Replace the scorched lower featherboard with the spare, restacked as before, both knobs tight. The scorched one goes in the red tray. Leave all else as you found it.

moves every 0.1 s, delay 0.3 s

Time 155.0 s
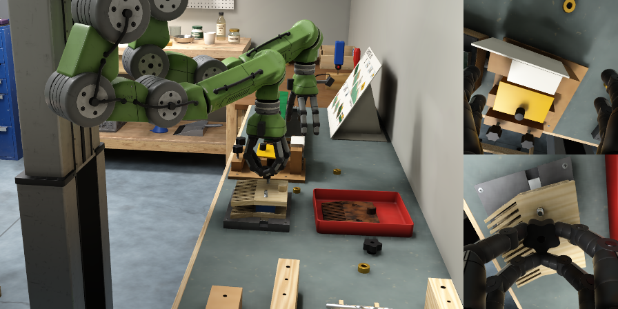C519 R521633599500600500594500466023t518481646i518520646m482506641r482494641e461578550 L552623674500600500520500402126t518574647i518426647m482426647r482574647e483582645

R500499504
R500499505
R501500505
R501500504
R500500504
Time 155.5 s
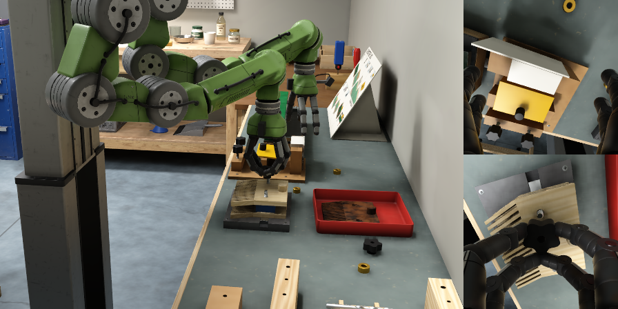C519 R521633600500600500594500466023t518481646i518520646m482506641r482494641e462578551 L552623674500600500520500402126t518574647i518426647m482426647r482574647e483582645

R500500504
R500501503
R500502501
R500502499i500475490m500491495r500509495
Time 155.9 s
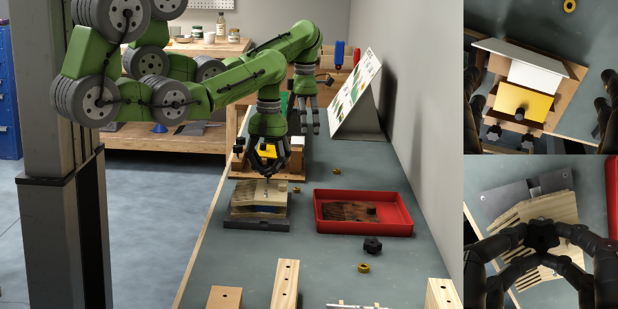C519 R522633602500600500594500466023t518481646i518520646m482506641r482494641e463577552 L552623674500600500520500402126t518574647i518426647m482426647r482574647e483582645

R499503499
R498504499
R498504499
R499504499
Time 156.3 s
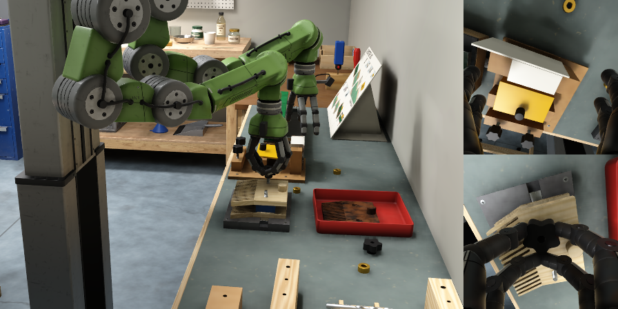C519 R523634603500600500594500466023t518481646i518521646m482506641r482494641e464578553 L552623674500600500520500402126t518574647i518426647m482426647r482574647e483582645

R499504499
R499503499
R499502499
hold
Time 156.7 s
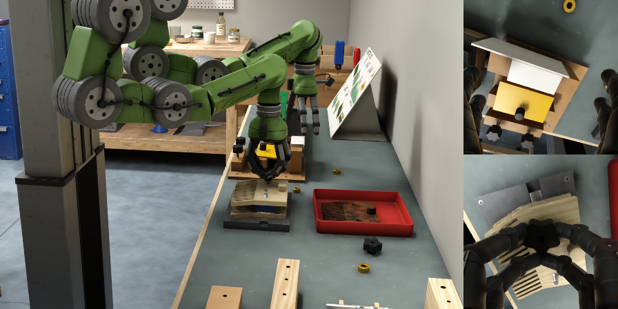C519 R522636603500600500594500466023t518481646i518521646m482506641r482494641e464579553 L552623674500600500520500402126t518574647i518426647m482426647r482574647e483582645

hold
R497500500500522500500
R495500501500543500500
R495500502500553500500
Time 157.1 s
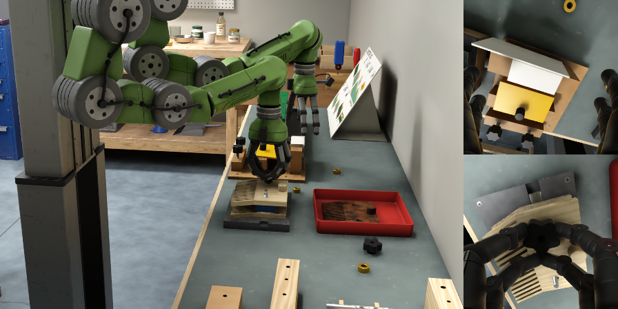C519 R523637603500600500594500466023t519481646i518521646m482506641r482494641e464579553 L552623674500600500520500402126t518574647i518426647m482426647r482574647e483582645

R495500503500555500500
R496500503500556500500
R497500504500556500500
R498500504500556500500
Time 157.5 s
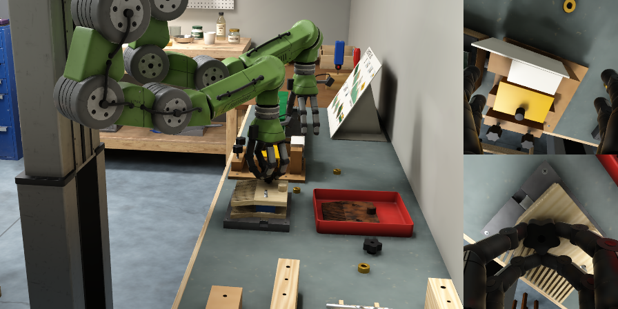C519 R521637604500600500557500418023t518481646i518521646m482506641r482494641e463582553 L552623674500600500520500402126t518574647i518426647m482426647r482574647e483582645

R498500504500556500500
R499500504500556500500
R500500504500556501500
R501500503500556501500
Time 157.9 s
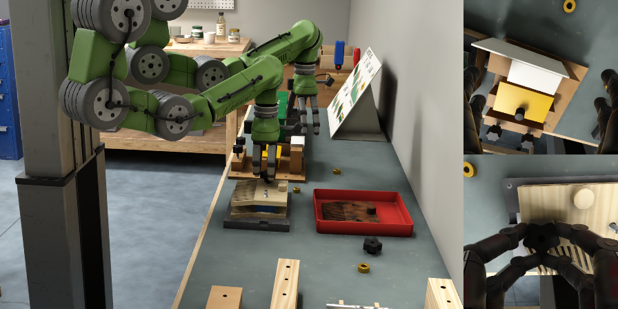C519 R521637606501600500477500403023t519481646i518520646m482506641r482494641e464586555 L552623674500600500520500402126t518574647i518426647m482426647r482574647e483582645

R502500502500557500500
R502500502500557500500
R503500501501556500500
R503500500501556500500
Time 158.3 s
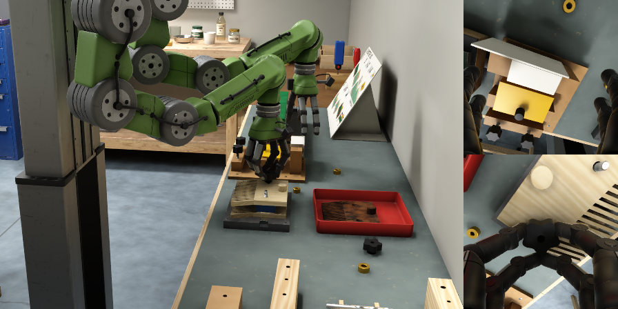C519 R523637608500600500413500451023t519481646i518520646m482506641r482494641e466589557 L552623674500600500520500402126t518574647i518426647m482426647r482574647e483582645

R503500499500556500500
R503500498500556501500
R502500497500556501500
R502500496500556500500
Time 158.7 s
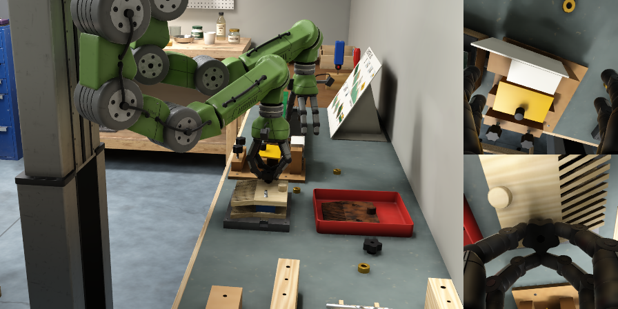C519 R525637608500600500406500533023t519481646i518520646m482506641r482494641e468593558 L552623673500600500520500402126t518574647i518426647m482426647r482574647e483582645

R501500496500556500500
R500500495501556500500
R499500495501556500500
R498500495500556500500e499502497
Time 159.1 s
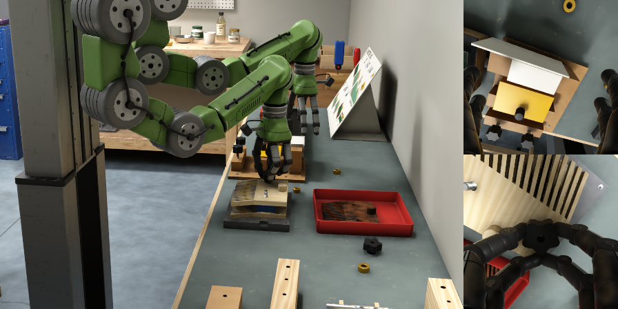C519 R526637606500600500461500592023t518481646i518520646m482506641r482494641e470596559 L552623674500600500520500402126t518574647i518426647m482426647r482574647e483582645

R497500495500556500500e498499496
R496500495500556500500e497500496
R495500496500556500500e497501496
R495500496500557500500e496499497 Le500501500
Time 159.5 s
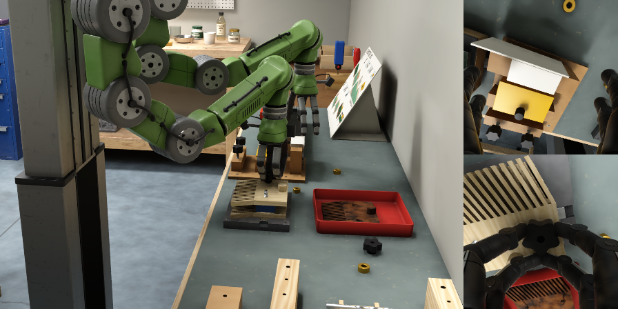C519 R526637604500600500542500591023t518481646i518520646m482506641r482494641e470599558 L552623674500600500520500402126t518574647i518426647m482426647r482574647e483582645

R494500497500553500500e497503497
R496500498500533499500e499504499
R498500499500512499500e500502500
R499500499500502500500
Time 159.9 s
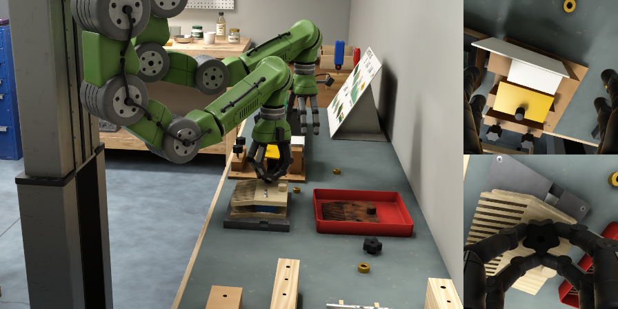C519 R524637603500600500595500530023t518481646i518520646m482506641r482494641e468598556 L552623674500600500520500402126t518574647i518426647m482426647r482574647e483582645

hold
Rt500514495i500481493m500493497r500507497
Rt500505498i500493498m500497499r500503499
Rt500499500i500501500m500501500r500499500
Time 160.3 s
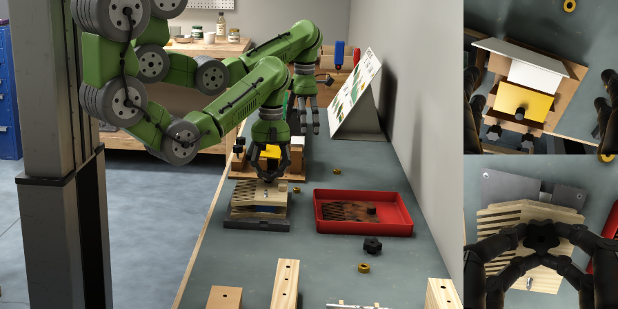C519 R524637603500600500599500511023t518481646i518520646m482506641r482494641e468599556 L552623674500600500520500402126t518574647i518426647m482426647r482574647e483582645

Rt500499500i500501500m500501500r500499500
Rt500498500i500501500m500502500r500498500
Rt500498500i500502500m500502500r500498500
Rt500495500i500505500m500508501r500492501
Rt500495500i500506500m500513503r500487503
Rt500497500i500503500m500514504r500486504
Ri500500501m500511503r500489503
Ri500499500m500507502
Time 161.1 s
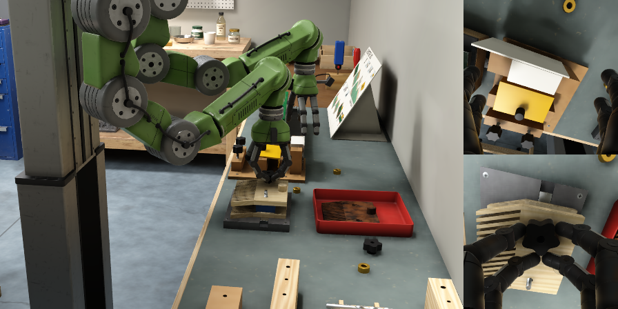C519 R524637603500600500599500511031t518477646i518524646m482510642r482490642e468599556 L552623674500600500520500402126t518574647i518426647m482426647r482574647e483582645

R498499504i500499500r500496501
R498499508500497500500
R499500506500482500500
R499500501500465500500
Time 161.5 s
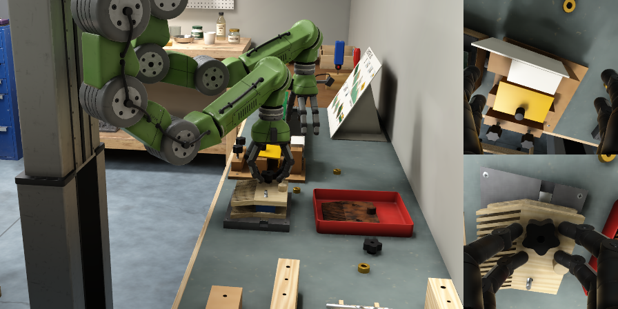C519 R524637603500600500599500511037t518474646i518527647m482524646r482476646e468599556 L552623674500600500520500402126t518574647i518426647m482426647r482574647e483582645

R498499499500453500500
R498499499500447500500
R499499499500445500500
R499500499501444500500
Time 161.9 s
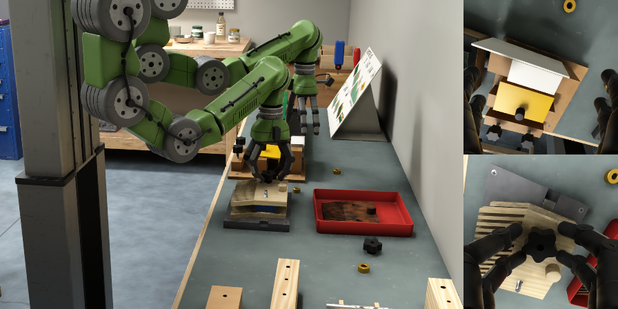C519 R524637605500600500593500537036t518474646i518526646m482525646r482474646e468598557 L552623674500600500520500402126t518574647i518426647m482426647r482574647e483582645

R499500499501444500500
R499499499500444500500
R499499499500444500500
R499499500500444500500
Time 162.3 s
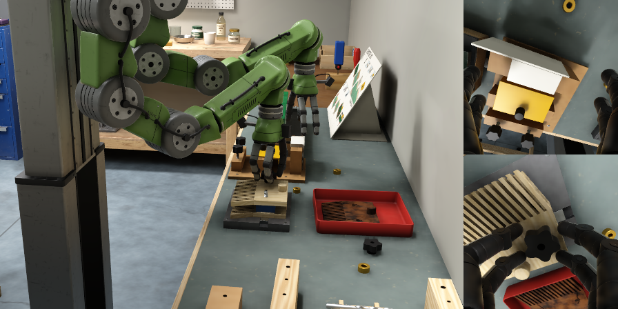C519 R524637605500600500538500593036t518474646i518526646m482525646r482474646e467595557 L552623674500600500520500402126t518574647i518426647m482426647r482574647e483582645

R499499499500444499500
R499499499500444499500
R499499499500444500500
R499500499500445500500
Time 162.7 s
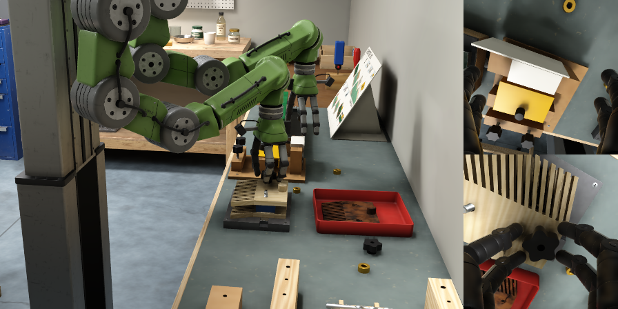C519 R524637605499600500466500594036t518474646i518526646m482525646r482474646e467592556 L552623674500600500520500402126t518574647i518426647m482426647r482574647e483582645

R499500499500445500500
R499499499500444500500
R499499500501444500500
R499499500501444500500
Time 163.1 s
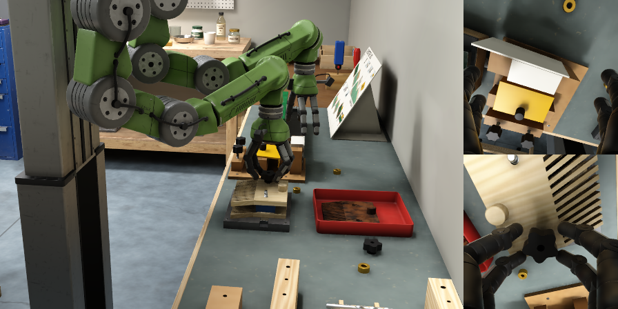C519 R524637605500600500404500528036t518474646i518526646m482525646r482474646e466589556 L552623674500600500520500402126t518574647i518426647m482426647r482574647e483582645

R498499499500444500500
R498499499500444499500
R499499499501444499500
R499500499500444500500
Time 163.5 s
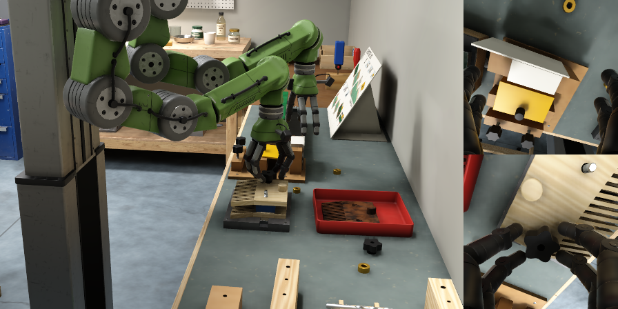C519 R524637605499600500415499448036t518474646i518526646m482525646r482474646e466586555 L552623674500600500520500402126t518574647i518426647m482426647r482574647e483582645

R499500499500444500500
R499499499500444500500
R499499499500444500500
R499499499500448500500
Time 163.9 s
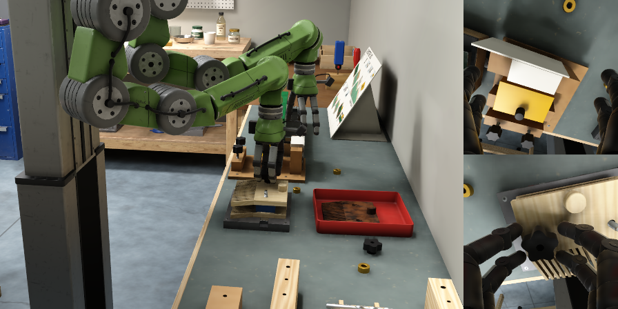C519 R524637605500600500482500402036t518474646i518526646m482525646r482474646e466582555 L552623674500600500520500402126t518574647i518426647m482426647r482574647e483582645

R499499499501467500500
hold
hold
hold
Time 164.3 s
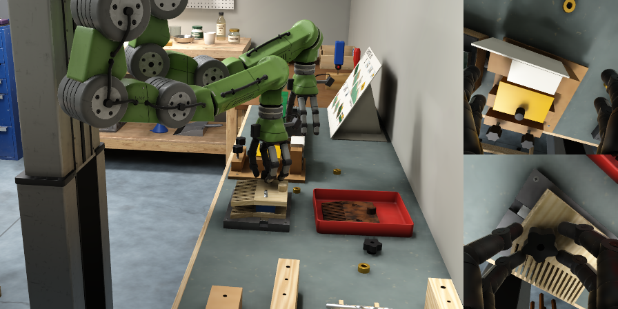C519 R524637605500600499559500420036t518474646i518526646m482525646r482474646e465579555 L552623674500600500520500402126t518574647i518426647m482426647r482574647e483582645

Rt500505500i500495500m500495500r500505500
Rt500510500i500489500m500490500r500511500
Ri500492500m500493500r500508500
R498499500500501500500t500507498i500489497m500489497r500511497
Rt500516493i500475489m500475489r500524489
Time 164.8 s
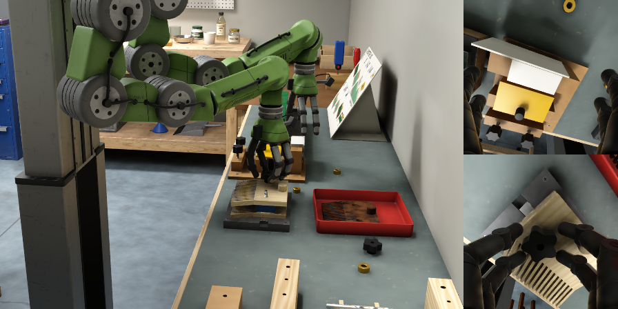C519 R524637605500600500567500426035t518475646i518526646m482525646r482475646e465578555 L552623674500600500520500402126t518574647i518426647m482426647r482574647e483582645

R499499499500501500500t500523489i500465481m500466482r500532482
R499498499i500468483m500471485r500530484
R499498499500504499500t500516493i500477489m500480490r500524488
R499498499500524499500t500514494i500479491m500482492r500522490
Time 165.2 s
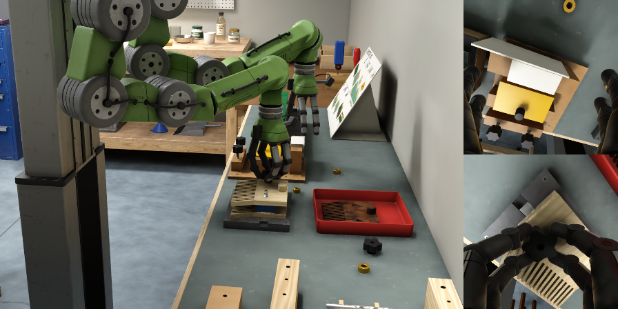C519 R524637605500600500567500425014t518485645i518515645m482513644r482486645e465578555 L552623674500600500520500402126t518574647i518426647m482426647r482574647e483582645

R499498499500544500500t500513495i500481492m500483493r500520491
R499498499500554500500i500480490m500483492r500521490
R499498499500556500500t499514494i500478489m500481491r500522489
R499498499500556500500t499514493
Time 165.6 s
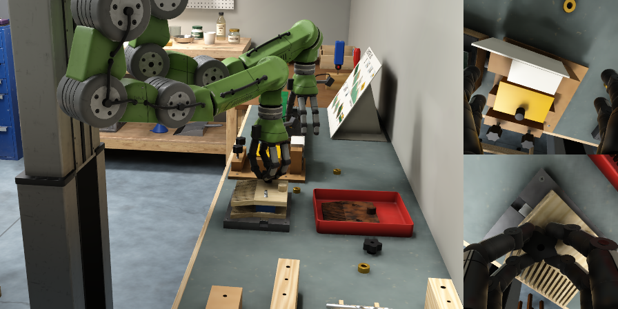C519 R524637605500600500555500416009t519487644i518513645m482511644r482488644e465579555 L552623674500600500520500402126t518574647i518426647m482426647r482574647e483582645

R499498499500556500500t499513494i500480490m500482492r500520490
R499499499500557500500t500511495i500482492m500485493r500518492e502505501
R499499499500557500500t500510495i500483492m500486493r500517492
R499499499500556500500t500510496i500484493m500487494r500516493
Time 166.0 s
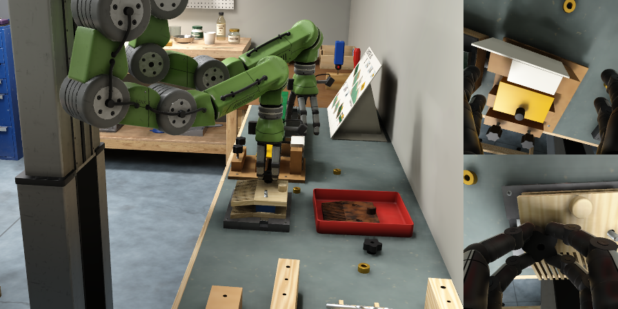C519 R524637605500600500476500403010t519487645i518513645m482511645r482488645e466583555 L552623674500600500520500402126t518574647i518426647m482426647r482574647e483582645

R499499499500556500500i500485494r500515494
R499499499500556500500t499510496m500488495
R499499499500556500500r500516493
R498499499500556501500
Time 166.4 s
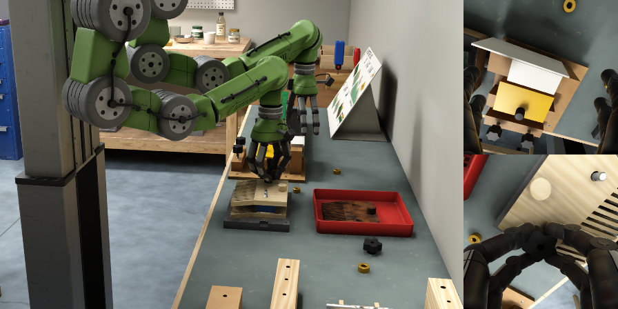C519 R524637606500600500412500453010t519487645i518513645m482511645r482487645e466586555 L552623674500600500520500402126t518574647i518426647m482426647r482574647e483582645

R498499499500556501500t500509496i500486494m500488495r500514494
R498499499500556500500i500487494m500489495
R498499499500556500500t500508497m500490496r500513495
R498499499500556500500
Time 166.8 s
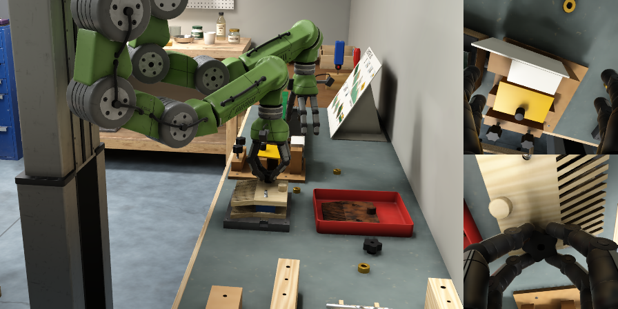C519 R524637605500600500406500534010t518487645i518513646m482512645r482487645e466590556 L552623674500600500520500402126t518574647i518426647m482426647r482574647e483582645

R498499499500556500500
R498499499500556500500i500488495
R499499499500556500500
R499499499501556500500m501491496
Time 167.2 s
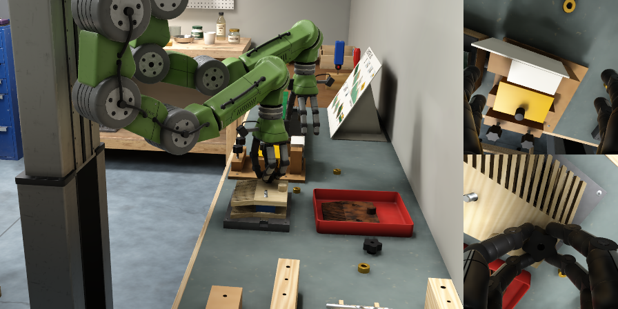C519 R524637605500600500462500593011t519487645i518513646m482512645r482487645e467594556 L552623674500600500520500402126t518574647i518426647m482426647r482574647e483582645

R499499499501556500500t499507497i501489496r501512495
R499499500500555500500e503503501
R499499500500556500500e502500501
R499499499500556500500
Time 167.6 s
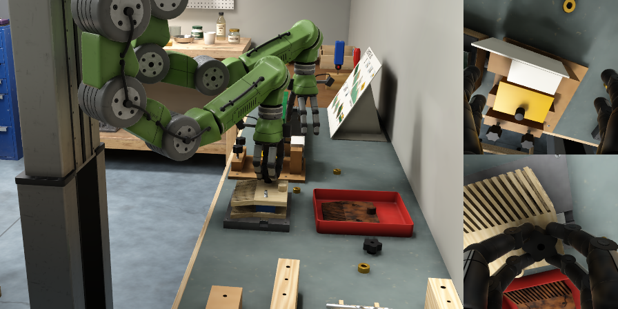C519 R524637605500600500544500590011t519487645i518514646m482512645r482487645e468598557 L552623674500600500520500402126t518574647i518426647m482426647r482574647e483582645

R499499499500552500500
R499499499500533500500t500508496i501488494
hold
Rt500506497i501490496m501492497r501510496
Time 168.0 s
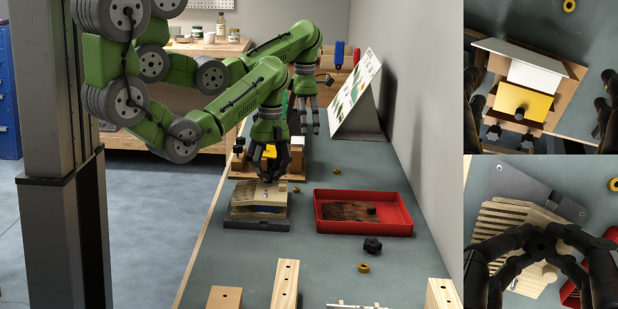C519 R524637605500600500596500528011t518486645i518514646m482512645r482487645e468599557 L552623674500600500520500402126t518574647i518426647m482426647r482574647e483582645

Ri501491497m501493498
Rt500505498i500492497m500494498r500508497
Rt500502499i500497499m500498499r500503499
Rt500499500i500500499m500500499r500499500
Rt500499500i500501500m500501500r500499500
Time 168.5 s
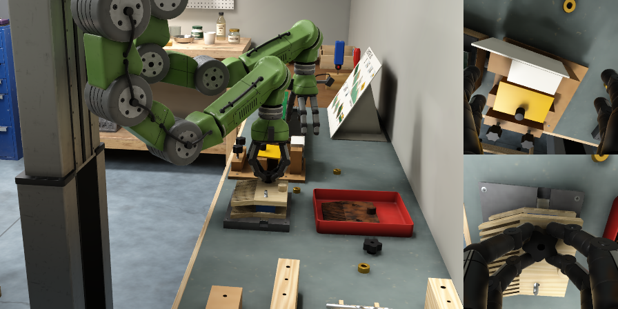C519 R524637605500600500600500500011t519486645i518514646m482512645r482487645e469600558 L552623674500600500520500402126t518574647i518426647m482426647r482574647e483582645

Rt500498500i500502500m500502500r500498500
R499499499501499500500t500498500i500503500m500503500r500498500
R499499499501497500500t500494500i500507500m500508500r500493500
R499499500500488499500t500492501i500511501m500513502r500490501
R500499500500477499500t500492501i500513501m500516502
R499499499500462500500i500510501m500514502r500494501
R499500499500450500500i500503500m500505500
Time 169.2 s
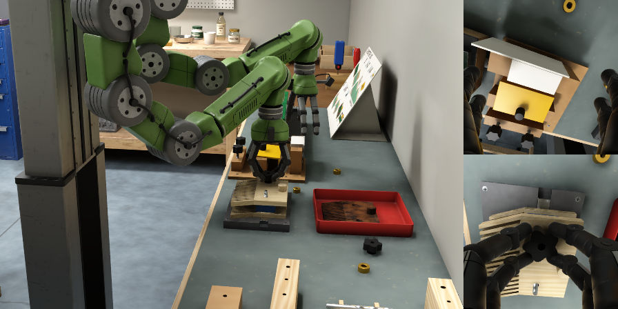C519 R523637605499600500600501502018t519483645i518516645m482514644r482484646e469600557 L552623674500600500520500402126t518574647i518426647m482426647r482574647e483582645

R499499499500445500500i500499500m500499500
R498500499500444500500m500496500
R498499499500444500500t500499500
R499499499500444500500
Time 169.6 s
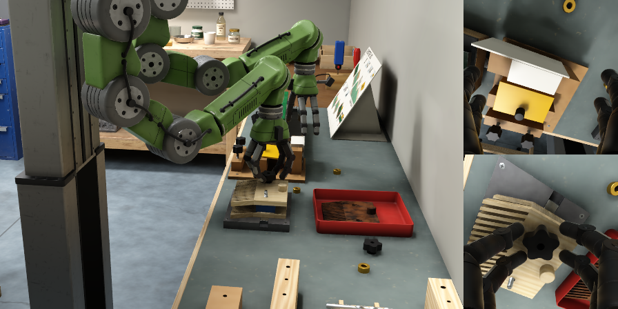C519 R524637605500600500585500552037t519475646i518528646m482530647r482475647e468599557 L552623674500600500520500402126t518574647i518426647m482426647r482574647e483582645

R499499499500445500500
R499500499500445500500
R499499500500444500500
R499500499500444500500
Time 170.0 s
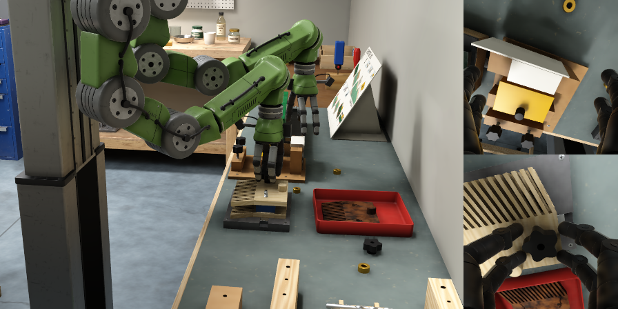C519 R524637605500600500518500598036t519474646i518527646m482526646r482474647e468596557 L552623674500600500520500402126t518574647i518426647m482426647r482574647e483582645

R499499499501444500500
R499499499501444500500
R499499499500444499500
R499500499500444499500
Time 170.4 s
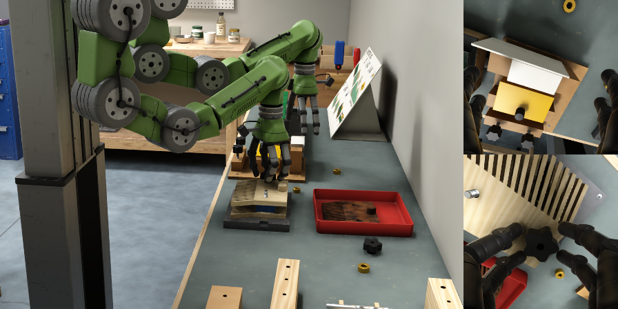C519 R524637605499600500440500580037t519474646i518527646m482526646r482474647e467592556 L552623674500600500520500402126t518574647i518426647m482426647r482574647e483582645

R498500499500444500500
R499499499500445500500
R499499499500444500500
R499499499500444500500
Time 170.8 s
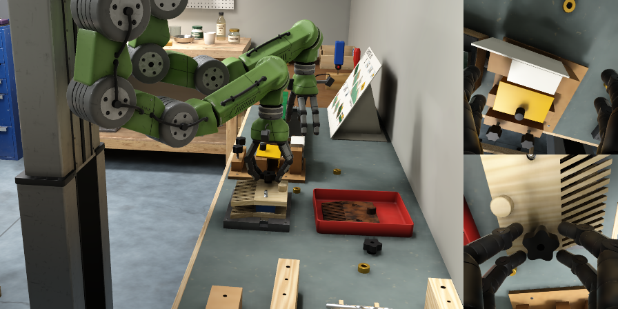C519 R524637605500600500400500508037t519474646i518527646m482526646r482474647e466589556 L552623674500600500520500402126t518574647i518426647m482426647r482574647e483582645

R498499500501444500500
R498499499501444500500
R499499499500444499500
R499500499500444499500
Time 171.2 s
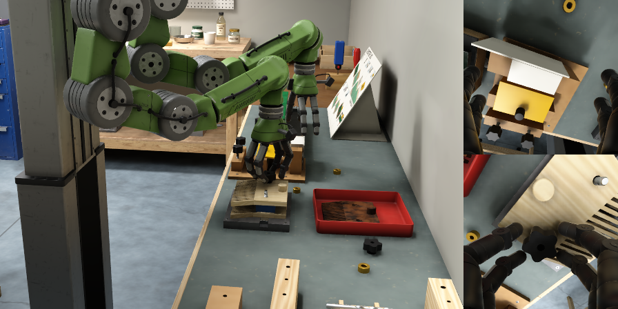C519 R524637605499600499427499432037t519474646i518527646m482526646r482474647e466586556 L552623674500600500520500402126t518574647i518426647m482426647r482574647e483582645

R499500499500444500500
R499499499500444500500
R499499499500444500500
R499499499501448500500e500489499 Le501501500
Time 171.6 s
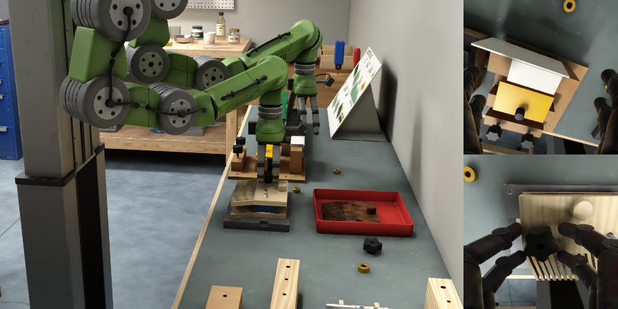C519 R524637605500600499502499400037t519474646i518527646m482526646r482474647e466582555 L552623674500600500520500402126t518574647i518426647m482426647r482574647e483582645

R499499499501468500500
R499499499500488500500
hold
hold
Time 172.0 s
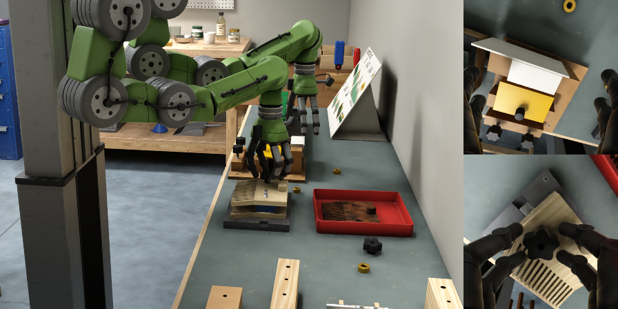C519 R524637605500600500568500426037t519474646i518527646m482526646r482474647e465578555 L552623674500600500520500402126t518574647i518426647m482426647r482574647e483583645

R499500499500498500500t500502500i500498500m500497500r500503500
R499500499500495500500t500508500i500492500m500492500r500509500
Rt500511500i500489500m500489500r500511500e500505500
Rt500507500i500490500m500495500r500505500
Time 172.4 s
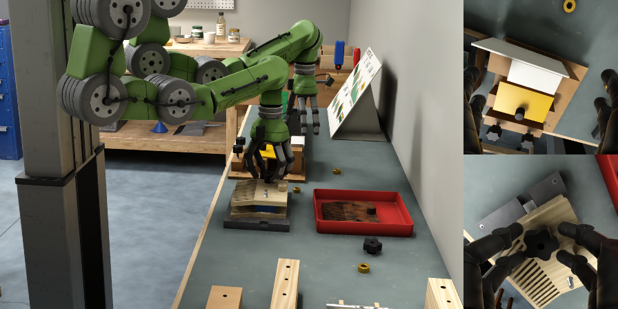C519 R524637605500600500581500441037t519474646i518527646m482526646r482474647e465577555 L552623674500600500520500402126t518574647i518426647m482426647r482574647e483583645

R498499499500501500500t500504500i500496500m500495500r500505500
R499499499500503500500t500504498i500494498m500493498r500508497
R499499499500515500500t500514494i500481491m500479491r500522490
R499499499500529499500t500517493i500477489m500476489r500525488
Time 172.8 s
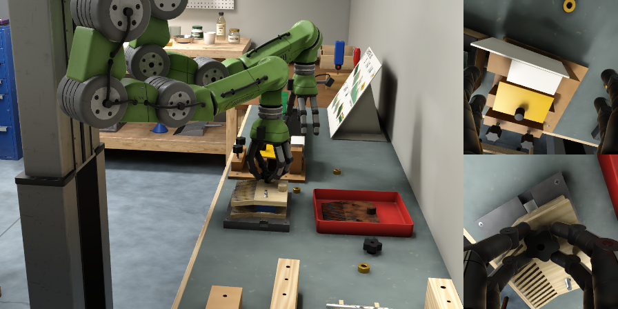C519 R524637605500600500583500445019t519482647i518517646m482517647r482483647e465579555 L552624674500600500520500402126t518574647i518426647m482426647r482574647e483583645

R499499500500542499500t499513494i500481491m500479490r500520490
R499498500500551500500t499511495m500481491r500519491
R499498500501555500500
R499498500500556500500
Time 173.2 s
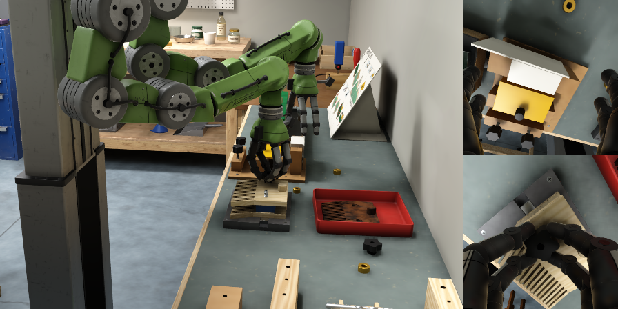C519 R524637605500600500574500432010t519487645i518513645m482513645r482488645e465580555 L552623674500600500520500402126t518574647i518426647m482426647r482574647e483583645

R499498500500557500500r500518492
R499498500500557499500t499509496i500484493m500483492r500517493
R499498499500556499500i500485493m500484492r500516493
R500498499500556500500t499508497i500485494m500485493r500515493e502504501
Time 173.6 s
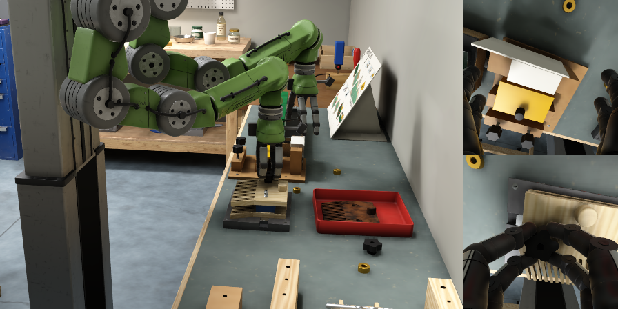C519 R523638605500600500497500400008t519488644i518513645m482512645r482489645e466584555 L552623674500600500520500402126t518574647i518426647m482426647r482574647e483583645

R500498499500556500500t499508497i500486494r500514493
R499498499500556500500t499507497i500487494m500486494r500514494
R499499499500556500500i500488495m500487494r500513494
R499499499500556500500t499506497m500488495r500512495
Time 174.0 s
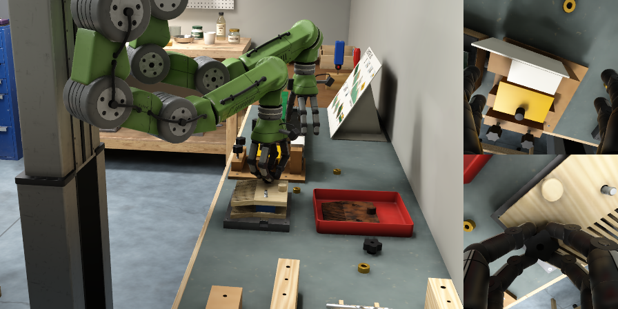C519 R523638605500600500423500436009t519488645i518513645m482513645r482489645e466587555 L552623674500600500520500402126t518574647i518426647m482426647r482574647e483583645

R499498499500556500500i500489495r500511495
R499498499500556500500t499506498i500489496m500489495
R499499498500556500500m500488495
R499499498500556500500t499507497i500488495m500487494r500513494
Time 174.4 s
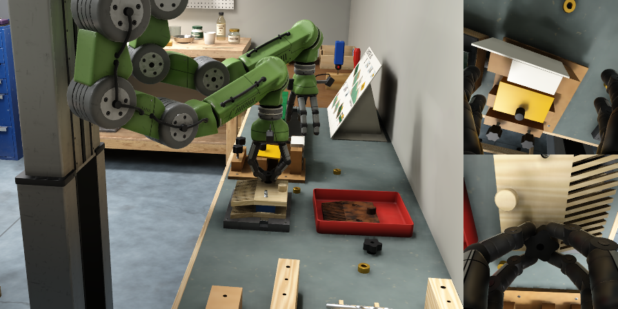C519 R524638606500600500401500514009t519488645i518513645m482513645r482489645e466591556 L552623674500600500520500402126t518574647i518426647m482426647r482574647e483583645

R499499498500556501500
R498499499500556500500t499506497i500489495m500488495r500511495
R498499499500556500500t499505498i500490496m500489496r500510496
R498499499500556500500
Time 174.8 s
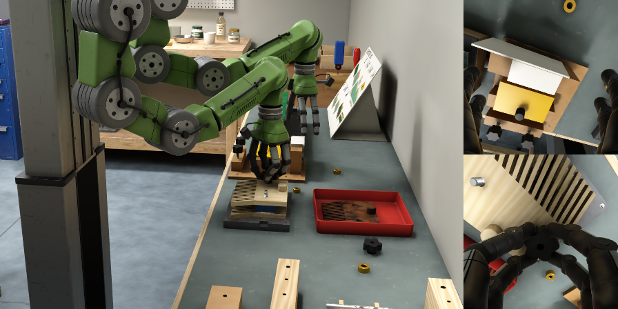C519 R524638606500600500444500583009t519488645i518513645m482513645r482489645e467595556 L552623674500600500520500402126t518574647i518426647m482426647r482574647e483583645

R498499499500556500500m500488495r500511495
R498499499500556500500i500489496e501503501
R498499499501556500500e501500500
R498499499501556500500
